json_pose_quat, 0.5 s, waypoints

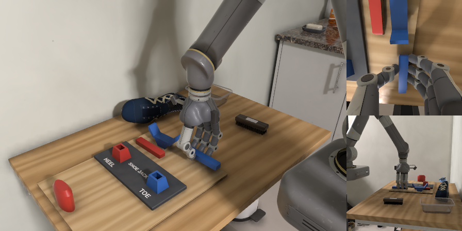R 463 108 47, 0 1 -100, 12 -99 -1, 18, tips 0 -24 175, 30 17 178, 0 18 178, -30 18 178. Base. Camera -94 613 588, 70 -52 -49, -60 -80 -1
{"arm": {"position": [0.463, 0.108, 0.047], "rotation": [0.003, -0.998, -0.061, -0.002], "gripper": 0.018, "thumb": [0.000, -0.024, 0.175], "index": [0.030, 0.017, 0.178], "middle": [0.000, 0.018, 0.178], "ring": [-0.030, 0.018, 0.178]}, "base": [0.000, 0.000, 0.000]}

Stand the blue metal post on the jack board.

{"arm": {"position": [0.463, 0.148, 0.198], "rotation": [0.166, -0.951, -0.210, -0.152], "gripper": 0.003, "thumb": [0.000, -0.001, 0.165], "index": [0.030, 0.004, 0.173], "middle": [0.000, 0.005, 0.173], "ring": [-0.030, 0.006, 0.173]}}
